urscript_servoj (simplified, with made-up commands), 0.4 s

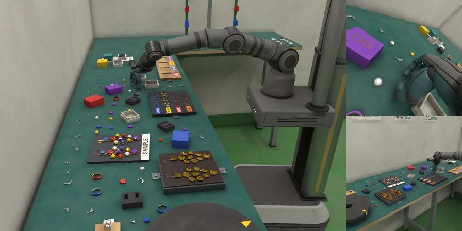R joints -19 62 -17 41 -21 58 83, 696 54 -3, 15 9 -98, 53 -85 0, 11, tips 15 23 90, 14 55 91, 6 37 62. Torso joints 396. Base. Camera 496 1337 504, 2 -90 -45, -100 -2 0
servoj([-0.3284, 1.0809, -0.2900, 0.7237, -0.3588, 1.0153, 1.4500])
rq_move(222)
set_thumb([0.015, 0.023, 0.090])
set_index([0.014, 0.055, 0.091])
set_middle([0.006, 0.037, 0.062])
set_torso([0.396])
set_base([0.000, 0.000, 0.0000])

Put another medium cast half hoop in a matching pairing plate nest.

servoj([-0.3270, 1.0811, -0.2891, 0.7182, -0.3573, 1.0219, 1.4451])
rq_move(241)
set_thumb([0.015, 0.028, 0.090])
set_index([0.015, 0.051, 0.092])
set_middle([0.005, 0.037, 0.062])
